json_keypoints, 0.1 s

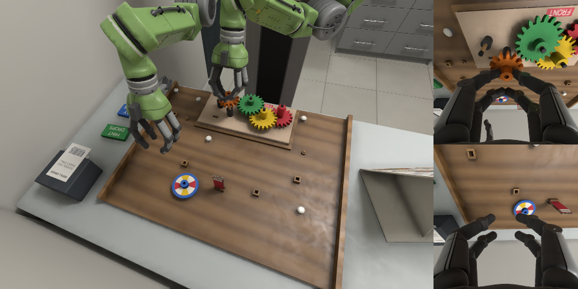R 623 -162 157, 26 1 -97, -1 100 0, 34, tips 18 -25 146, 18 25 146, -18 24 146, -18 -25 147. L 403 -58 136, 34 -2 -94, 6 100 0, 15, tips 19 17 146, 18 -15 146, -18 -7 144, -18 5 144. Base. Camera 838 122 596, -48 -26 -84, -35 93 -9
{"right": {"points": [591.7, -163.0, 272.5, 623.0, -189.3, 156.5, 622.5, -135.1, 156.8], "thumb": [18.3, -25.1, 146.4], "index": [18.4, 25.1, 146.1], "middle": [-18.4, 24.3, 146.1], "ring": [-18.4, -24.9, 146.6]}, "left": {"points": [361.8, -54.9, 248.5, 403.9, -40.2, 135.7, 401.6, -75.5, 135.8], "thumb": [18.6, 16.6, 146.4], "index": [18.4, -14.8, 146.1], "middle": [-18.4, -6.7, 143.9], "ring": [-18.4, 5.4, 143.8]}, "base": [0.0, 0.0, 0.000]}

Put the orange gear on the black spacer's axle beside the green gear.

{"right": {"points": [591.7, -162.9, 272.6, 623.0, -189.4, 156.5, 622.5, -134.8, 156.8], "thumb": [18.3, -24.4, 146.4], "index": [18.4, 25.2, 146.0], "middle": [-18.4, 24.2, 146.0], "ring": [-18.4, -25.0, 146.7]}, "left": {"points": [361.2, -54.1, 248.4, 402.8, -46.8, 135.6, 401.5, -67.2, 135.7], "thumb": [18.6, 8.5, 143.6], "index": [18.4, -2.2, 141.0], "middle": [-18.4, -0.6, 141.8], "ring": [-18.4, -0.1, 141.6]}, "base": [-0.1, 0.1, 0.000]}
